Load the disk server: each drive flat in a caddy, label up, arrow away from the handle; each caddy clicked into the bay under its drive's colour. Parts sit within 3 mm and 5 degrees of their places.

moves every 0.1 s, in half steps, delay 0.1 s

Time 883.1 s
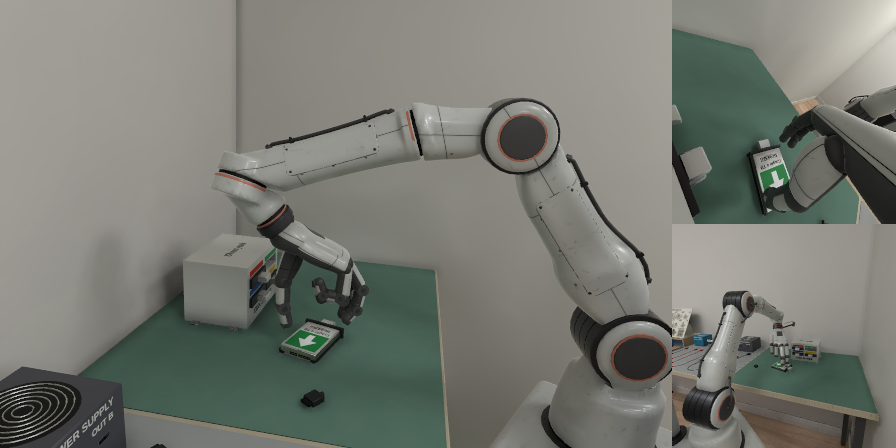C516 R497599448502600498592499538089t521511677i533622678m509622678r486557594l469555584e566510420

R505498504502462499500
R505498504502462499500
R503498505501464502500
R503496505501464502500
R506496505500462500500
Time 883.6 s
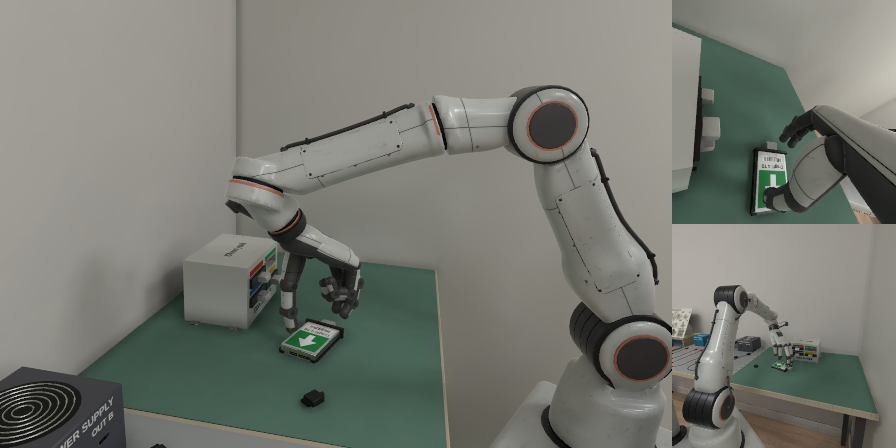C516 R497599450503600499573499568089t521511677i533622678m509622678r486557594l469555584e573506417

R506498505500462500500
R506498505501462502500
R505498504501464502500
R505498504501464502500
R504498507500462500500
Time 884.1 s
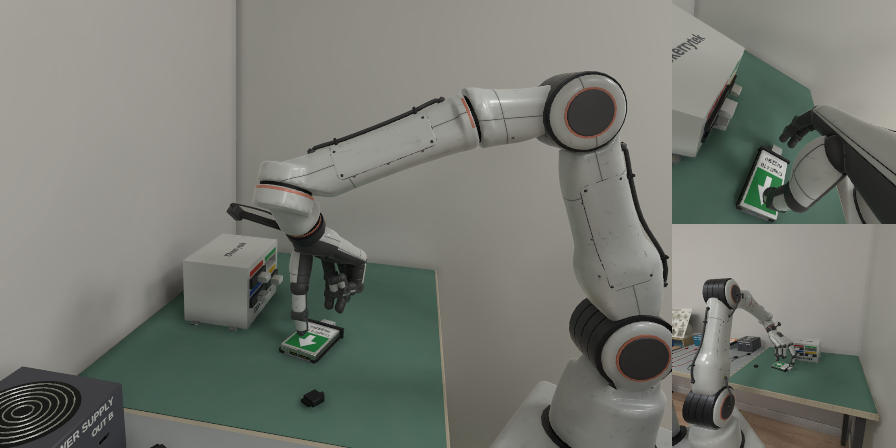C516 R498600451503600500544499590089t521511677i533622678m509622678r486557594l469555584e584501415

R504496507500462500500
R506496505501464502500
R506498505501464502500
R506498505501464502500
R506498505501462502500
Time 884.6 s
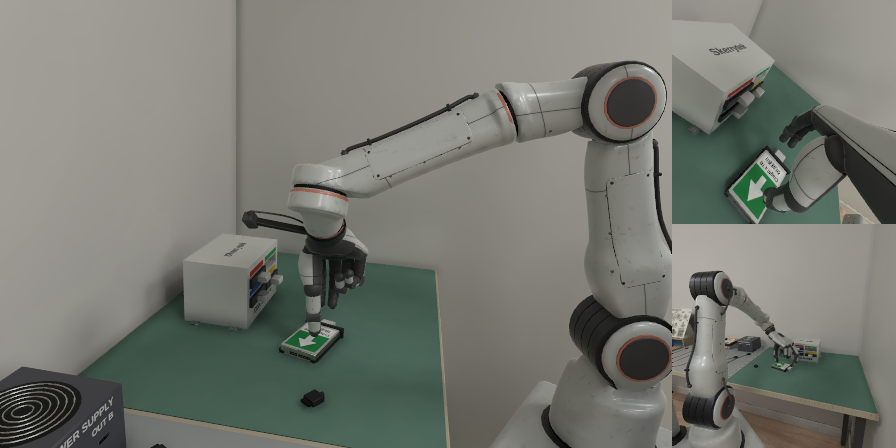C516 R499599453503600501509498600089t521511677i533622678m509622678r486557594l469555584e595497414

R506498505501464502500
R504498507500464500500
R504498507500462500500
R504498507499462503500
R506496505499464503500
